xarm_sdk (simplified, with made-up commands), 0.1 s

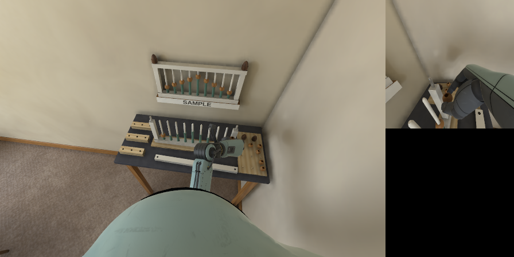R 524 -289 989, 68 -27 -68, -36 -93 0, 12, tips 20 33 149, 21 77 150, 8 52 81, -13 50 72. Base. Head -9 53. Camera 103 -12 1687, 60 -10 -79, -16 -99 0
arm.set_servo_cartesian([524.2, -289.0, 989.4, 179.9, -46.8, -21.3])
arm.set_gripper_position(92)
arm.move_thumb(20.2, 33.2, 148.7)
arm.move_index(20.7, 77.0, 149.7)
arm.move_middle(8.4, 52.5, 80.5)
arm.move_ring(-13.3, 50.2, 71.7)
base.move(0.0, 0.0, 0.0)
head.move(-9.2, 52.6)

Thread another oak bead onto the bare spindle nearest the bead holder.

arm.set_servo_cartesian([547.6, -257.9, 1019.3, 179.9, -46.8, -19.3])
arm.set_gripper_position(0)
arm.move_thumb(20.6, 38.5, 147.4)
arm.move_index(21.4, 72.0, 148.4)
arm.move_middle(8.4, 52.5, 80.3)
arm.move_ring(-13.3, 50.5, 71.7)
base.move(-0.1, 0.0, 0.0)
head.move(-9.1, 52.6)
